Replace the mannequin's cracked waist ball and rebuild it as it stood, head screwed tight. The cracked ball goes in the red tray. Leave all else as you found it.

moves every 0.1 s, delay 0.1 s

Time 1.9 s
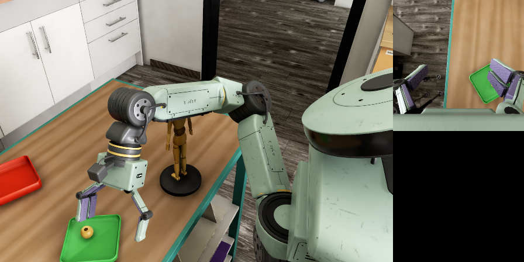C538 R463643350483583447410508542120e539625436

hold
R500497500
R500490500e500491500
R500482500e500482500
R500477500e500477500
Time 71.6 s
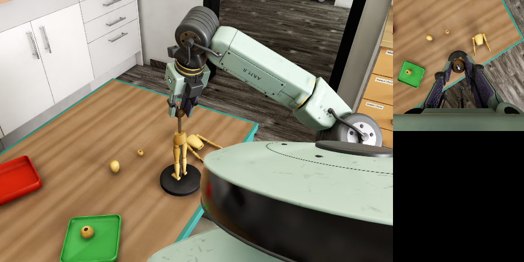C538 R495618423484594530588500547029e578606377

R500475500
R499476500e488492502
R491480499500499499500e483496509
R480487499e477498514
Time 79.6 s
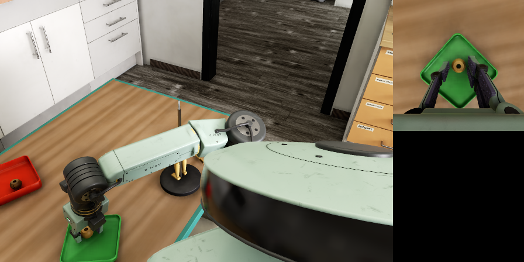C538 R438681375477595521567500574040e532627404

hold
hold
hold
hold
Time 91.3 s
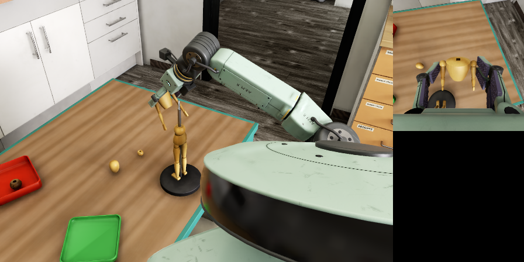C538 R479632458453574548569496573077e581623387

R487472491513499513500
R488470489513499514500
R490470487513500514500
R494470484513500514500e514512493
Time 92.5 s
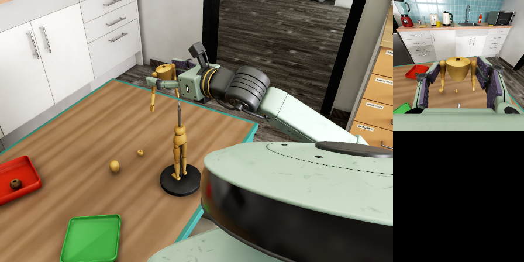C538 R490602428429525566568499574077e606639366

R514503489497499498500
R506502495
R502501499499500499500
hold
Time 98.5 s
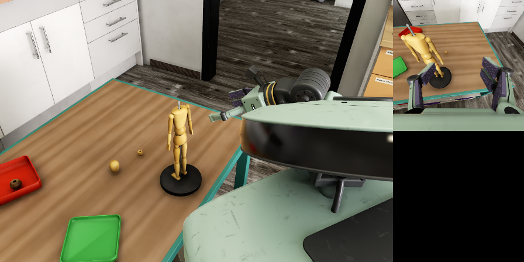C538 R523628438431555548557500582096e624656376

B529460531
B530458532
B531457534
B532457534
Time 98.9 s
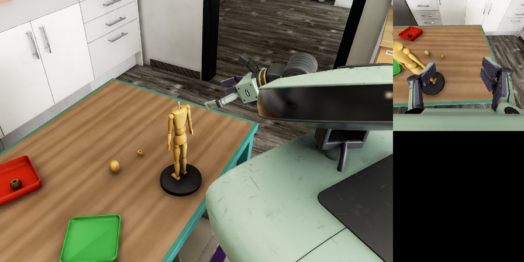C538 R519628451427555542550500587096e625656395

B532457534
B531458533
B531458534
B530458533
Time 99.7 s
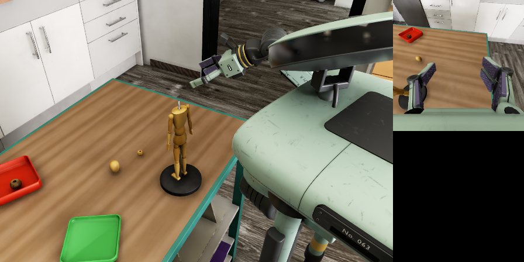C538 R506628481420555526531500595096e620656451

B522470524
B520473521
B517476519
B514479516
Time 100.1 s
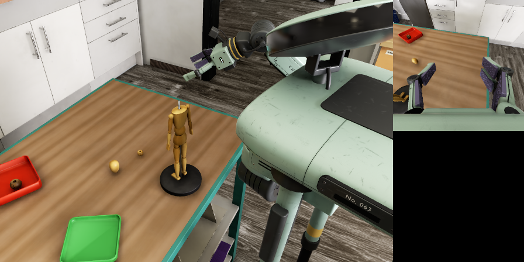C538 R501628489419555521525500597096e617656464

B511483513
B509487510
B506491507
B503496503
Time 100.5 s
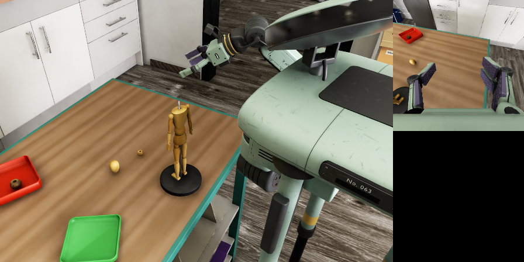C538 R497628494418555518521500598096e614656474

hold
hold
hold
hold
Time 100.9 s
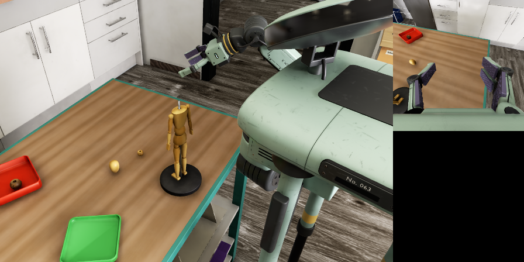C538 R497628494418555517521500598096e614656476

R494507493499500496460
R487516485498500491460
R480524478497500487460
R477528474497500484460
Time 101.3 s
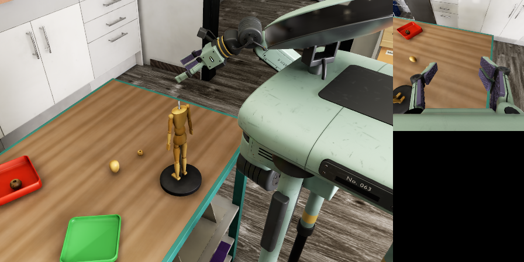C538 R492634488425564516521500598082e611649478

R476530472497500483460
R475531471496500483465
R475530471496500483500
R475530471496500483500
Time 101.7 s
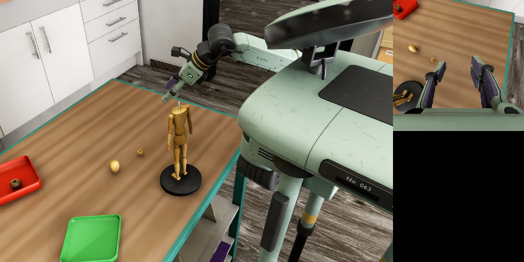C538 R481647476444582512521500598046e599631483

R475530471496500483500
R476530472496500483500e441483521
R476530472496500483500e431502527
R476529473496499484500e429508523
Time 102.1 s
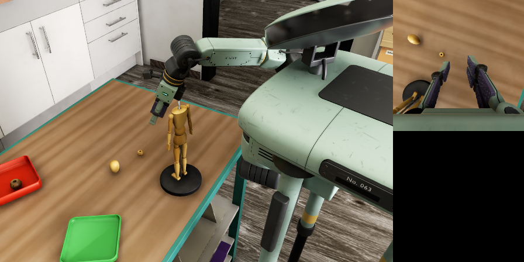C538 R471661463467594507521500598038e573622491

R478526475497499485500e435507515
R482521479498500488500e448501506
R488516484499500491500
R492510490499500495500
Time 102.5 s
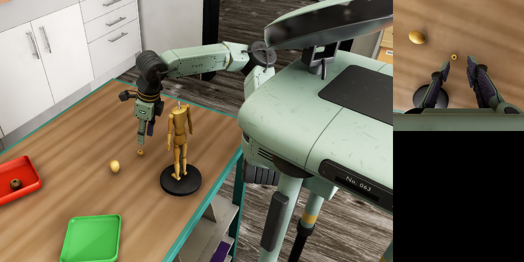C538 R463670455484599503521500598038e554623495

R497504496499500498500
hold
hold
hold
hold
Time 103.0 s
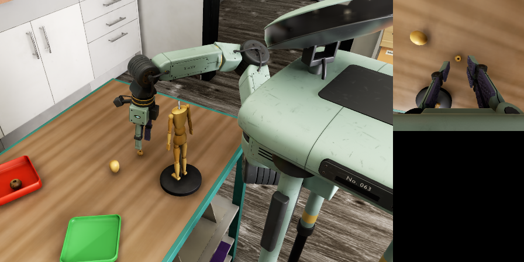C538 R462671453488599503521500598038e548623495

hold
hold
R499500499
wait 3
R499510500500500500490
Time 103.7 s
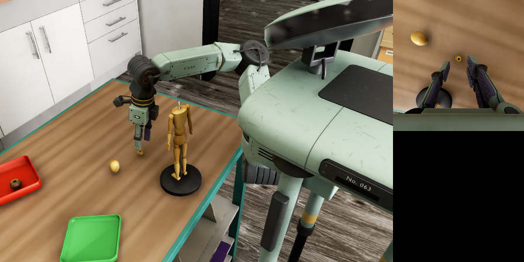C538 R462672453488599503521500598038e548622495

R497520500
R496523500
R497519500
R499515500
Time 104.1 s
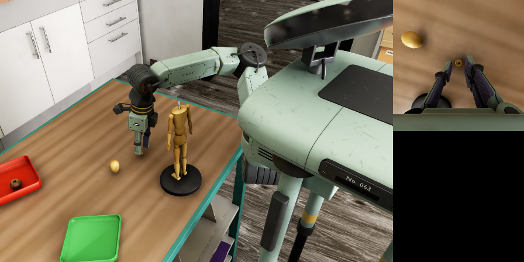C538 R461680453488599503521500598028e546626496

R499510500
hold
R500501500
R500500500500500500481
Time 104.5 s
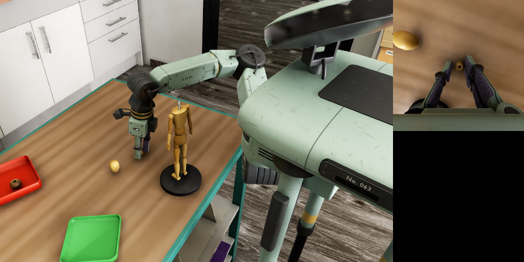C538 R460683453488599503521500598028e546627496

hold
hold
hold
hold
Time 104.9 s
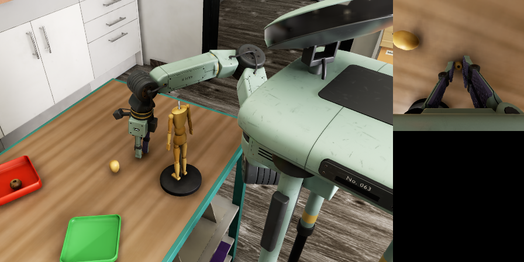C538 R460683453488599503521500598018e546627496

hold
hold
hold
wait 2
R500487500
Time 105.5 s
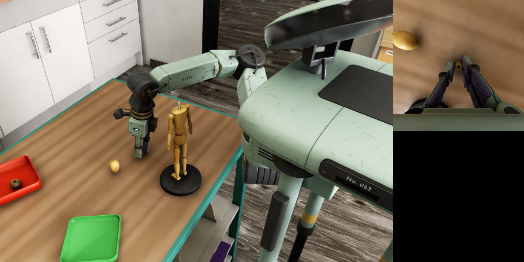C538 R460683453488599503521500598017e546627496

R502473500500499500500
R507460497500495500500
R512455494500490500500
R517453492500486500500
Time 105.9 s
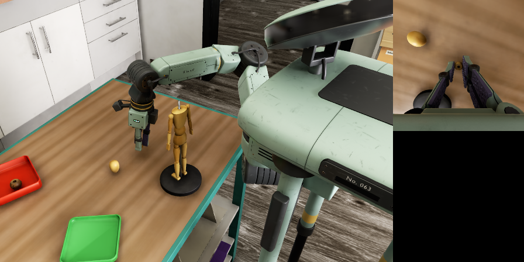C538 R462673452487599502518500598017e548623495

R521455490500483500500
R523457489500482500500
R523457489500482500500e504499499
R523457489500481500500e502498499
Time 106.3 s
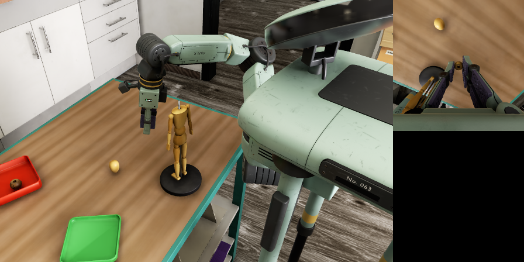C538 R470653448486599500495500600017e552619493

R522458489500481500500e500495498
R523457489500482500500
R523457489500482501500
R523457489500482501500
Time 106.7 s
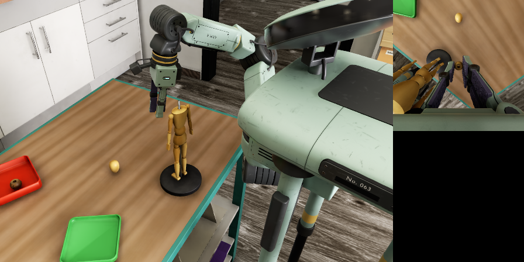C538 R480634444485599496468499595017e553617492

R522458488500482501500
R521462483500481501500e496485492
R520466478500481501500e503479488
R517473475500484502500e503479487
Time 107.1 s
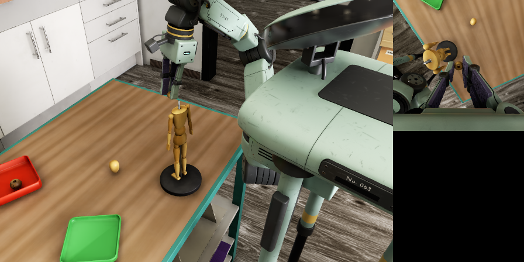C538 R491614437484598491440498580017e552610488

R514479475500487502500e499484490
R508488480500490501500e495490494
R505494487500493500500e495494496
R503497493e497498498
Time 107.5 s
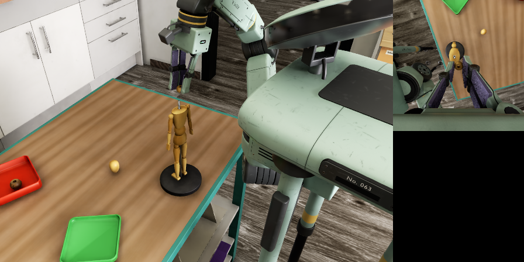C538 R496606427484598489427495568017e551605485

R501499498
hold
hold
hold
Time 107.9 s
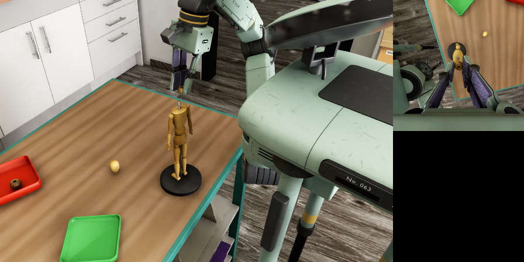C538 R497606426484598489426496567017e551605485

hold
hold
R497504497500500498500
R494509495501500496500
R494510495502500495500
